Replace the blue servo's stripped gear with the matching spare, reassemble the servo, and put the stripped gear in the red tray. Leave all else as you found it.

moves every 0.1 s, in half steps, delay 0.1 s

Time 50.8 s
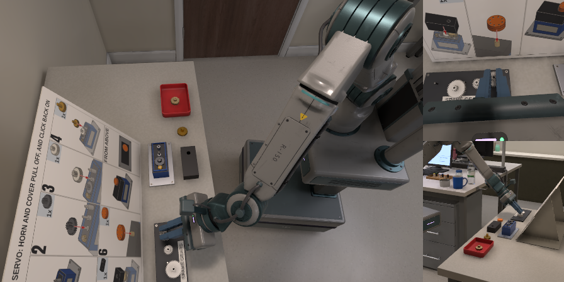C560 R488659277427567486482500598008e568560336

R489470568500528500500
R487466580500534500500
R486468587500536500500
R486470587500536500500
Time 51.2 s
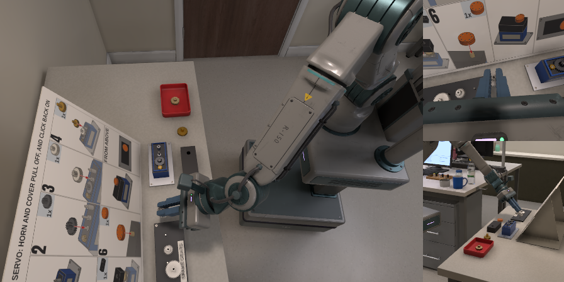C560 R486653288426567498499501600008e571555340

R486472589500538500500
R486472589500538500500
R486476589500538500500
R486480589502536500500
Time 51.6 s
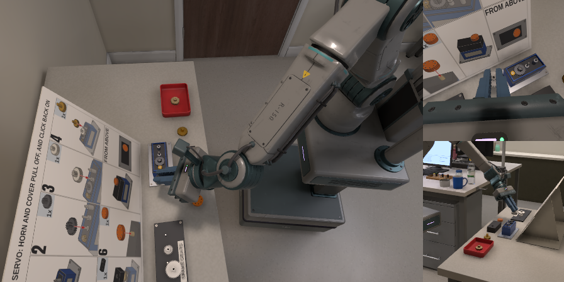C560 R483647309429567520528501596008e572552344

R486488584502536498500
R489498574500536498500
R492510552500530500500
R497516528500520500500
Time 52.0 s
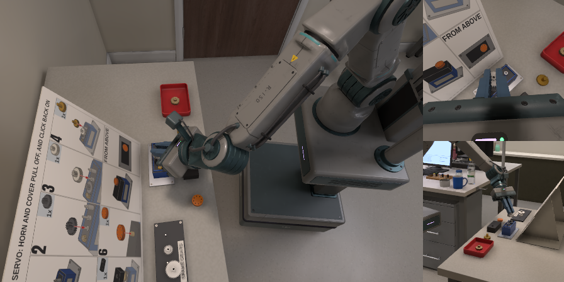C560 R480645325437568537551501586008e571551347

R500512510
hold
hold
R500500500
hold
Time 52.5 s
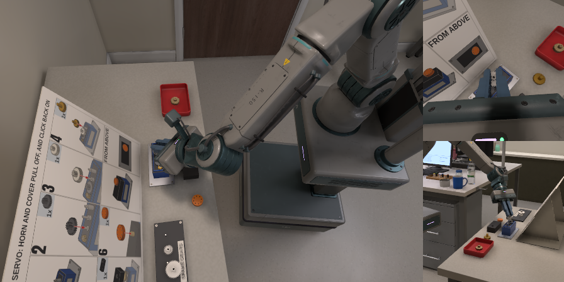C560 R480647327439568541556501583008e569553346

R500504500502500502500
R500508500
R500510498
R500508500
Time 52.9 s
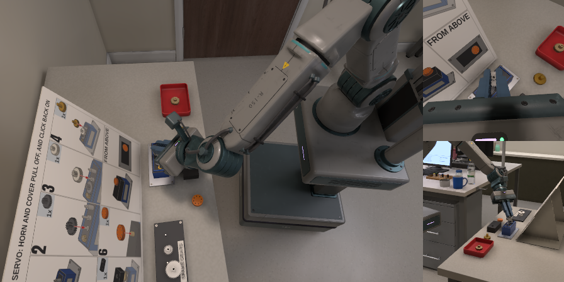C560 R480648327438567542556500583008e569554346

R500508500
R500508500
R500506500
hold
